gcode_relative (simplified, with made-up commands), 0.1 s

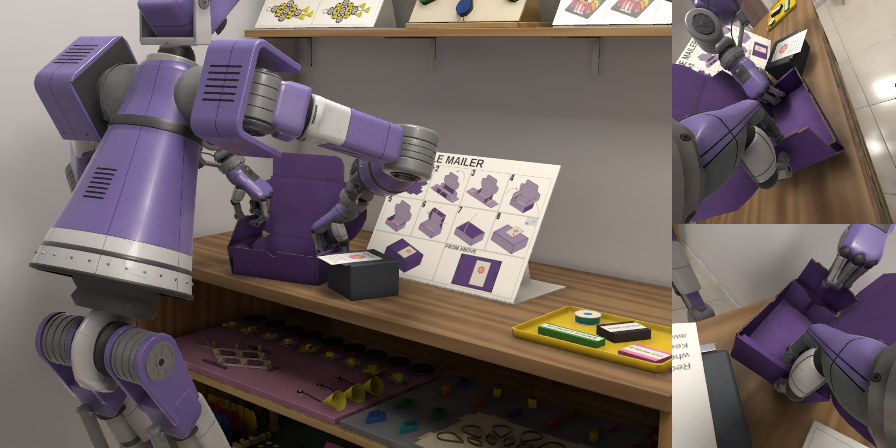R 464 -85 32, 1 -11 -99, -12 99 -11, 4, tips 15 32 123, 24 52 125, 5 50 123, -10 43 56. L 431 109 101, 15 17 -97, -24 96 13, 0, tips 15 -33 108, 20 -47 109, 6 -44 65, -10 -43 56. Base. Camera -1252 -1174 524, 83 52 -19, 53 -85 0

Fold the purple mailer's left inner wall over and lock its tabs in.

T1 G91 G1 X0.0 Y0.0 Z0.0 A0.0 B0.0 C0.0 S0.0
T2 G91 G1 X0.0 Y0.0 Z0.0 A0.0 B0.0 C0.0 S58.7
T2 M100 (thumb) -3.2 18.5 3.3
T2 M100 (index) 0.8 -19.7 2.5
T2 M100 (middle) -0.1 -26.4 19.4
T2 M100 (ring) 0.0 1.5 2.7
